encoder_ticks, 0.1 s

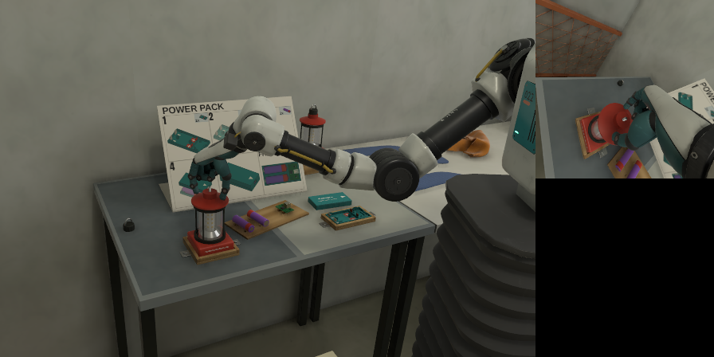R joints 43 -7 70 -20 -76 21, 656 -214 156, 2 -1 -100, 94 -34 3, 34, tips 15 13 124, 15 81 126, 6 43 71, -10 41 62, -22 40 56. Torso joints 381. Base. Camera 543 804 658, -2 -91 -41, -100 0 4
2539,1973,2846,1825,1180,2292,34,15,13,124,15,81,126,6,43,71,-10,41,62,-22,40,56,381,0,0,2048

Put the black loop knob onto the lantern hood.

2539,1973,2846,1825,1180,2292,34,15,13,124,15,81,126,6,44,74,-10,41,65,-22,40,58,381,0,0,2048
